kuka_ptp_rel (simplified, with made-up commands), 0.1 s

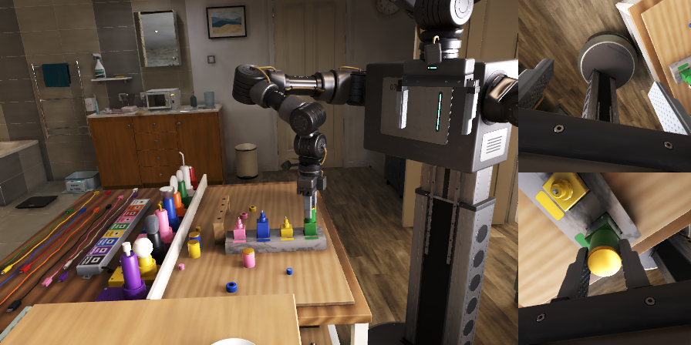R joints 98 20 -115 133 -69 -9 -103, 365 -161 117, 0 -1 -100, -84 -54 0, 33. L joints 152 32 -118 127 -65 46 -164, 378 221 433, 0 0 -100, 23 -97 0, 110. Torso joints 764. Base. Camera 1038 647 580, -50 -81 -30, -84 54 -5

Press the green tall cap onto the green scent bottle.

R: PTP_REL {A1 -0.32, A2 -0.03, A3 -0.10, A4 -0.27, A5 0.04, A6 -0.25, A7 -0.23}
R: GRIP(0.2)
L: PTP_REL {A1 -0.03, A2 -0.04, A3 -0.04, A4 -0.10, A5 -0.03, A6 0.01, A7 -0.10}
